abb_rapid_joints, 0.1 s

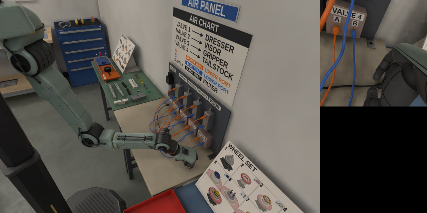R joints 57 16 83 13 -63 -1, 471 -469 17, 16 14 -98, 59 -81 -1, 8, tips 22 36 129, 24 76 130, 8 52 89, -13 49 79. Torso joints 744. Base. Camera -123 -789 889, 61 52 -60, 65 -76 1
MoveAbsJ [57.2,15.7,82.7,13.3,-62.6,-1.5], vmax, fine, tool0;
g_MoveTo 8.5;
Set_thumb [22.4,36.4,129.0];
Set_index [23.5,75.7,130.4];
Set_middle [8.3,52.2,89.3];
Set_ring [-13.4,48.7,79.5];
Set_torso [743.8];
Set_base [0.0,0.0,0.0];

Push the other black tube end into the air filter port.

MoveAbsJ [57.0,15.6,80.8,13.5,-60.2,-2.0], vmax, fine, tool0;
g_MoveTo 8.1;
Set_index [23.1,75.8,130.4];
Set_middle [8.2,52.4,89.4];
Set_base [0.2,0.0,0.0];
